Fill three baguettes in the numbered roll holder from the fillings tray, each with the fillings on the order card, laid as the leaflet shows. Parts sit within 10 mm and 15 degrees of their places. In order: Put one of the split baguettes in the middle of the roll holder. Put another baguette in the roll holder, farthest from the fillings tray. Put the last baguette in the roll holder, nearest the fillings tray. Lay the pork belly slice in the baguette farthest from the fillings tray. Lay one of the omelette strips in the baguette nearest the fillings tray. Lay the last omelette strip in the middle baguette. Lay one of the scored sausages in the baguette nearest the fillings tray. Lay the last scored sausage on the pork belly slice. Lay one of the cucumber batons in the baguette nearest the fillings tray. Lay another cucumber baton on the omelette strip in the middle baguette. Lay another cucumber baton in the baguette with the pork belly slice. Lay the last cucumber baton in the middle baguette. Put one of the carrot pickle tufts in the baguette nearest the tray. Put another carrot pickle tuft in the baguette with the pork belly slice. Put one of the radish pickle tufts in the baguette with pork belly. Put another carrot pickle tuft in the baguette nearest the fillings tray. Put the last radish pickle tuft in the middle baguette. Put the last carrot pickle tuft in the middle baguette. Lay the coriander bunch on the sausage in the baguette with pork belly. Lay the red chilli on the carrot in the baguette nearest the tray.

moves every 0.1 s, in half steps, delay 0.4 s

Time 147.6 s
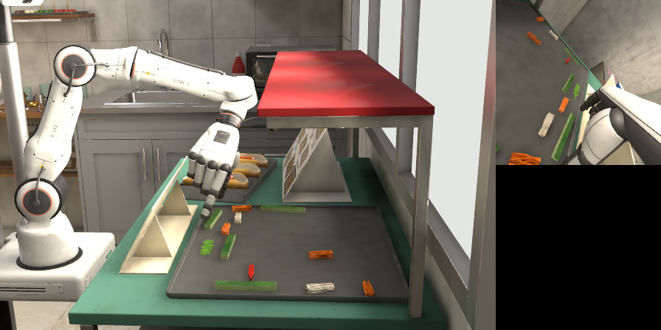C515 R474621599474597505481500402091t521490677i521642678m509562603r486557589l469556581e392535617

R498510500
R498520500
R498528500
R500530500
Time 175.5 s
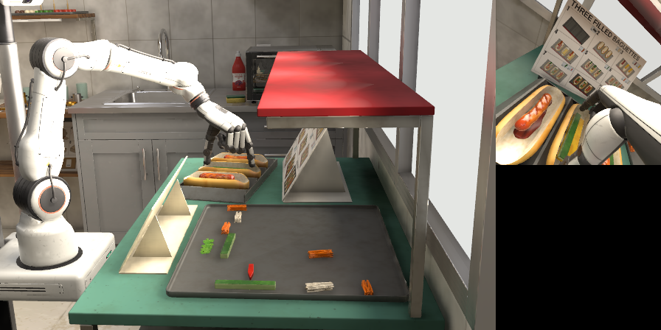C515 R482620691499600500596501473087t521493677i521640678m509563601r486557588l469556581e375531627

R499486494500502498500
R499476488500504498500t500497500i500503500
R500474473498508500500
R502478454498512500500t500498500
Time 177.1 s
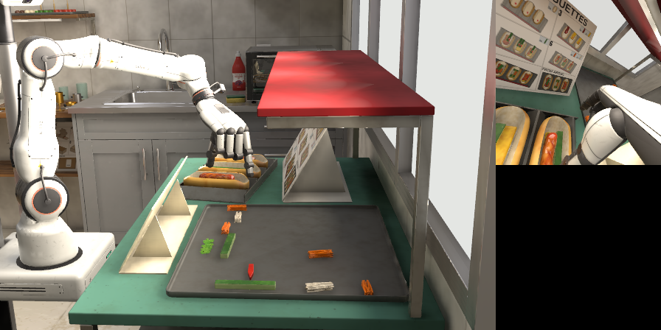C515 R483613647495600498574502433091t521490677i521643678m509562605r486557594l469556584e369530618

R502510391495532503500
R502510391495532503500
R502510389495534503500
R502512389495532503500
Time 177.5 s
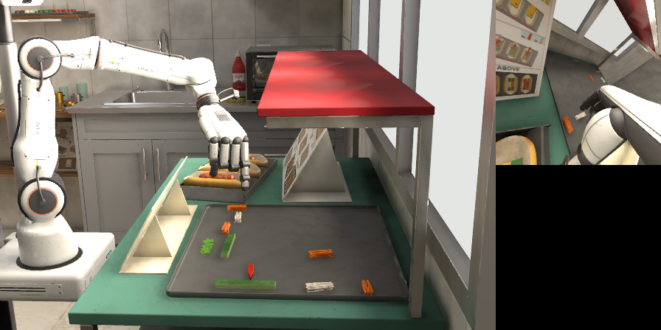C515 R483614620491600498552503415091t521490677i521643678m509562605r486557594l469556584e371530616

R502512391495532505500
R502512389495532505500t500503500i500498500
R503512393495532503500t500504501i500496501m500500499r500500499
R503510395495530503500t500502500i500498500m499500500r499500500
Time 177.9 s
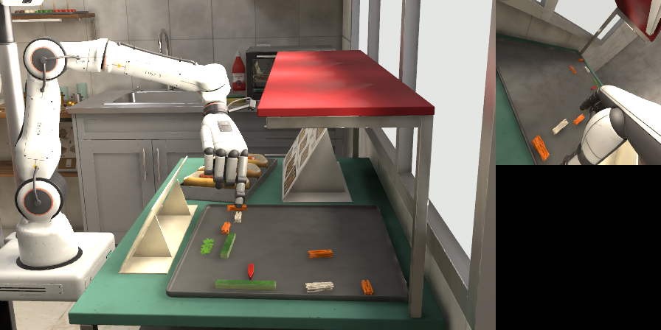C515 R484616596488599499530503405091t521490677i521643678m509562605r486557594l469556584e377531615

R501510403497528503500t500503501i500497501m500500499
R501508420497524503500t500504501i500497501m500500499r500500499l501500499
R500506443497516503500t500502500i500498500
R500504463498510502500t500497499i500502499m500500501r501500500l501500500
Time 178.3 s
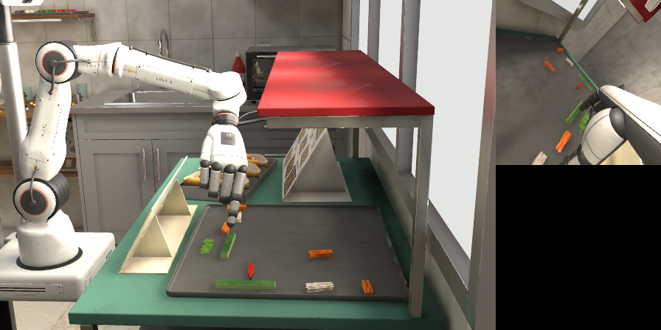C515 R484619573485599501506502400087t521493677i521640679m509562605r486557593l469556584e388533611

R500502482t500494499i500506499r500500501l500500501
hold
R498498500498500498500
hold
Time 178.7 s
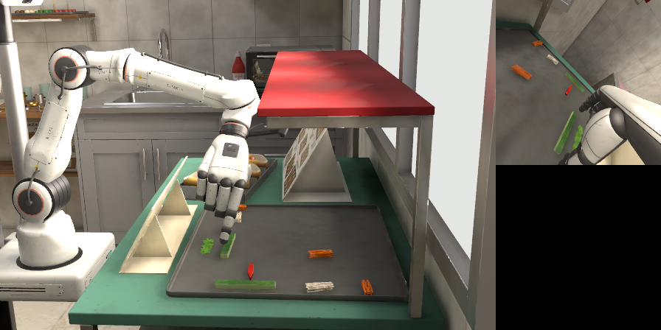C515 R484621557483598503490501401082t522496678i521636679m509562604r486557593l470556584e395536607

hold
hold
hold
hold
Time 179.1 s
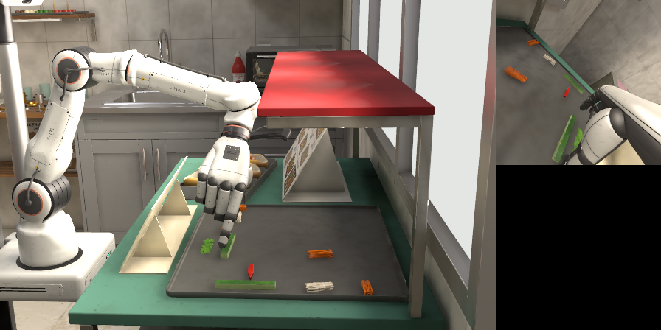C515 R485621556483598503489501401091t522490677i521643678m509562605r486557594l470556585e395536607

R496498501
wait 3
R500510502500502500500
R500522502498504502500
R498528502498504502500
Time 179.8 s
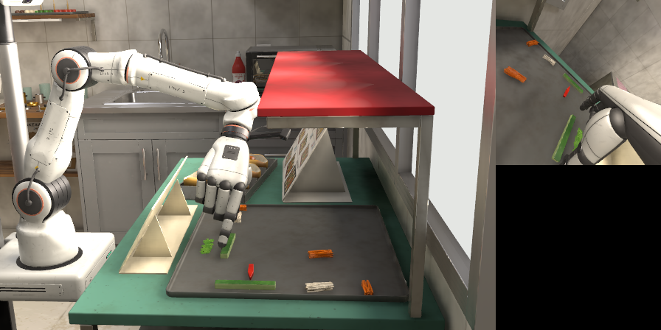C515 R484621556483598503489501401091t522490677i521643678m509562605r486557594l470556585e395536607

R498530500
R498524500
R498518500
hold
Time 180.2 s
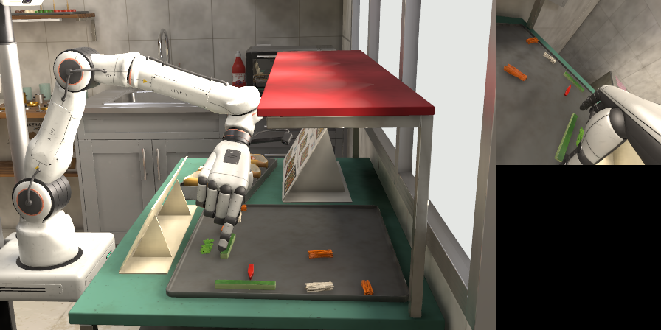C515 R485625556482598502487500401091t522490677i521643678m509562605r486557594l470556585e397537607

R498502500
hold
Rt500505500i500494500
Rt500510500i500488500
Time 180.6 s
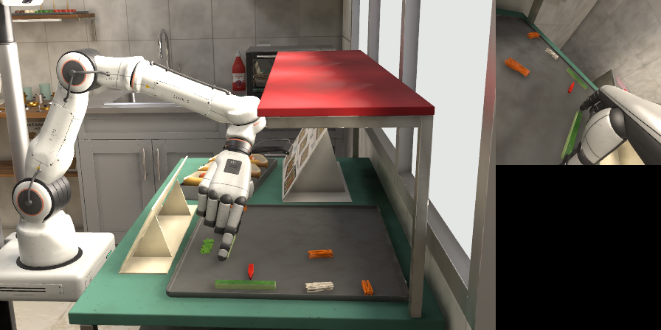C515 R485630556482598502486500401091t522490677i521643678m509562605r486557594l470556585e398537607

Rt500510500i500489500
Rt500510500i500490500
Rt500501501i500499501
Rt500504501i500495501m500500496r500501497l501500497
Rt500505501i500494501r500500496l501501496
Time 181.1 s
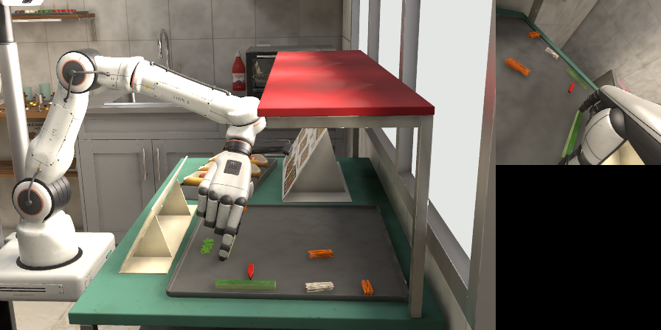C515 R485630557482598502486500401079t522497677i521633678m509562605r486557594l470556585e398537607

Rt500506501m500500495r500500496
Rt500507501m500500495r500500496l501501496
Rr500500496
Rm500500496r500500496l500501497
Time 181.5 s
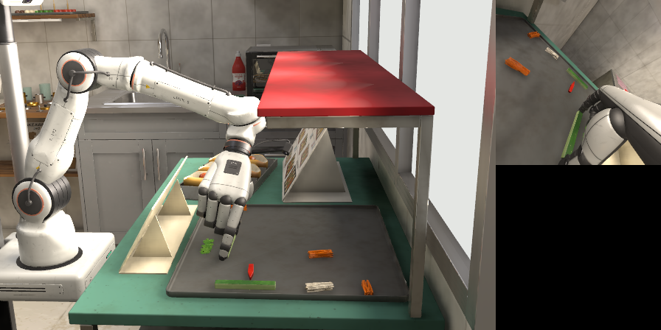C515 R485629557482598503486500401078t521497677i521632679m509562602r486558591l470556582e398537607

R498492500i500494501m500500496r500501496l500501497
R499480504
R500470516502496500500m500500496r499501496l500501497
R500468535502490500500m500501496r499501496l500501497
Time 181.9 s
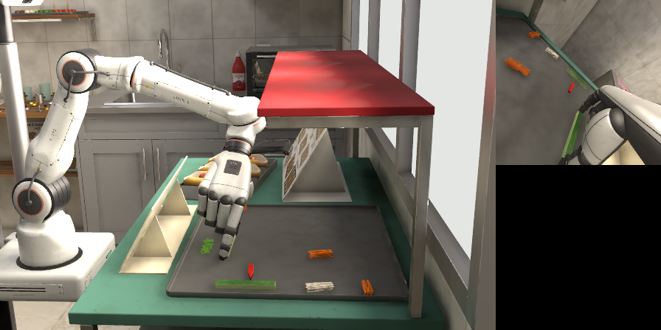C515 R485629557482598503486500401078t521498677i521631678m509562597r486557586l470557578e398537607

R500468555500484500500
R500472576500480500500m500502498r500502498l500501498
R500476592502476500500
R500480602502474500500
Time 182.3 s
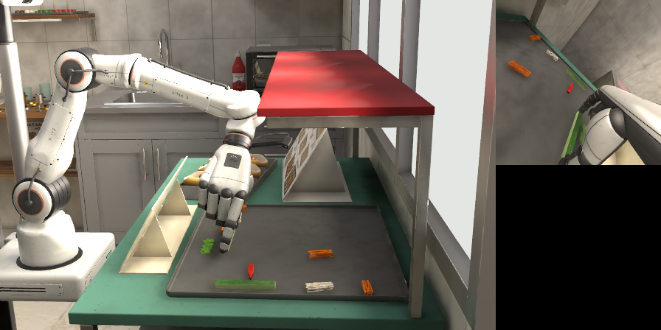C515 R485625559482598503489501401077t521498677i521631679m509562592r486558582l469559575e397537607

R499482605502472500500
R499484607502472502500
R501484606502474502500
R501488606502474502500
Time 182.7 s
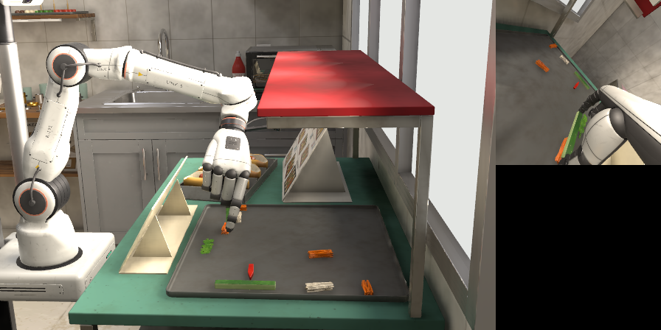C515 R485619579482598499508500400078t521498677i521631679m509564590r486560580l469560572e388533614

R499486607502472500500
R499486605504472499500
R499486607504472499500
R501488604502474502500
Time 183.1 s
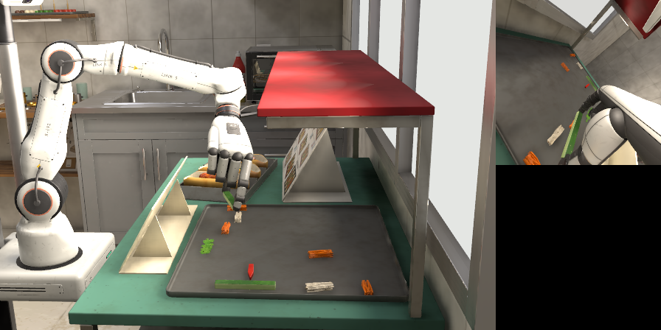C515 R486616603482598495529500404078t521498677i521631679m509564590r486560580l469560572e383532618

R501488604502474502500
R501490604504472499500
R499490605504472499500
R499490605504472499500
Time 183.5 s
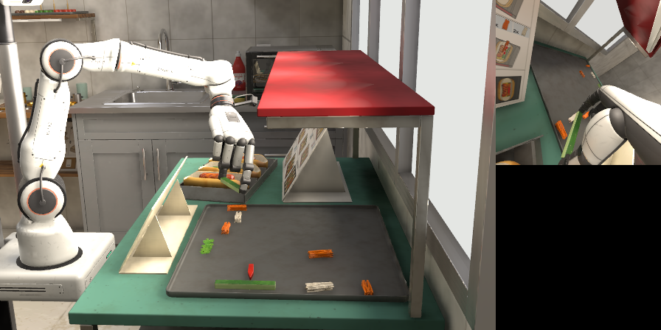C515 R486613626484598491548500412078t521498677i521631679m509564590r486560580l469560572e381532622

R501490604504474499500
R501492604502474502500
R501494606502472502500
R501496606504472499500
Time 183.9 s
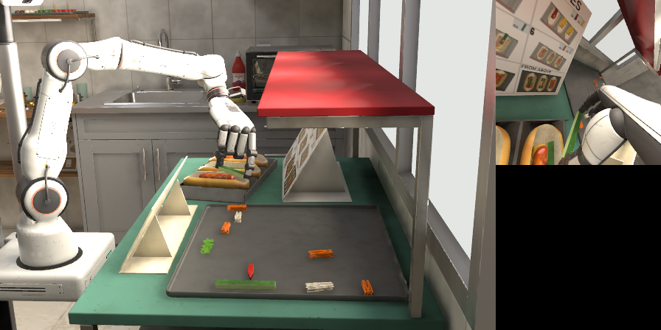C515 R486611650486598488566500425078t521498677i521631679m509564590r486560580l469560572e382533626

R501498606504472499500
R500502602504472499500
R501506604504472499500
R500508602504472499500
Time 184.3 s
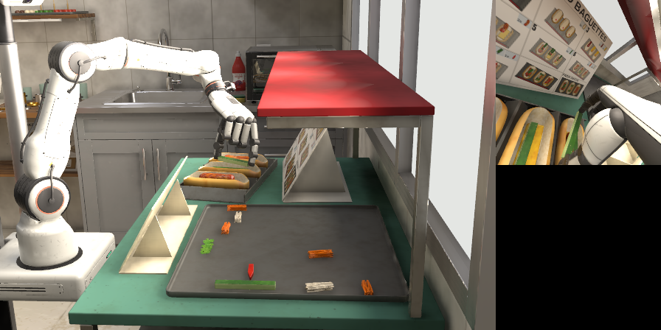C515 R487610670488598485578500438078t521498677i521631679m509564590r486560580l469560572e385534632

R501510596504472499500
R500510584504476499500
R500508564504482499500
R501506543504488499500
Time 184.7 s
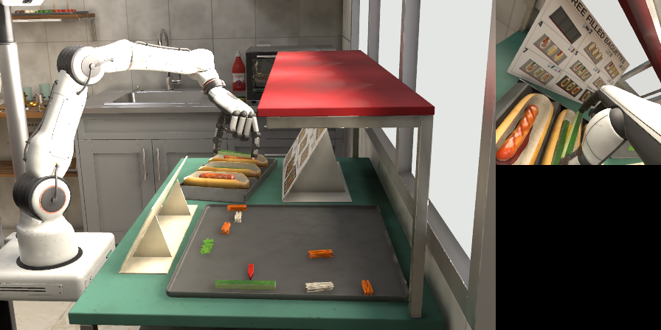C515 R487611696492598483591500458078t521498677i521631679m509564590r486560580l469560572e389539642

R501502524
R500500508502498500500
hold
hold
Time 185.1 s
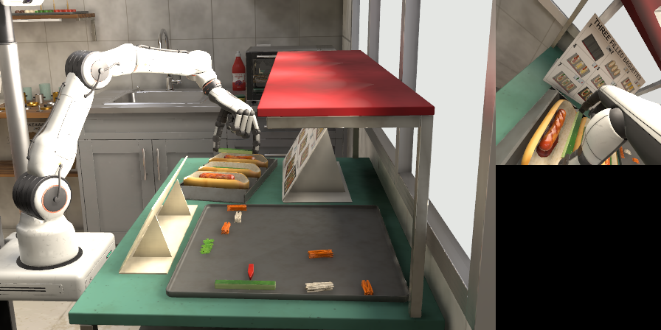C515 R487613711494598482596501472078t521498677i521631679m509564590r486560580l469560572e391542648

hold
hold
hold
R499498496
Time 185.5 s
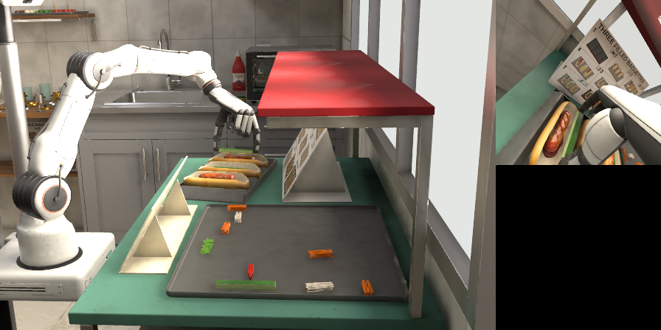C515 R487614713494598483596501473078t521498677i521631679m509564590r486560580l469560572e391542649

hold
hold
R500498498
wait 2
R497510497
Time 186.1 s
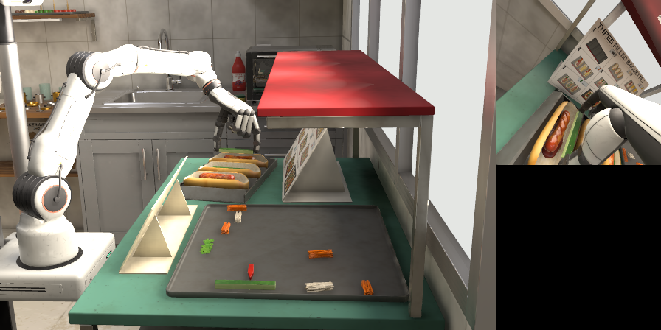C515 R488614712494598483596501473078t521498677i521631679m509564590r486560580l469560572e391542649

R495520497
R496524499502500498500
R496520499t500505500i501496500r500501499
R498510498t500502500i500499500r500501500
Rt500499500i500501500r500499500
Rt500498500r500499500
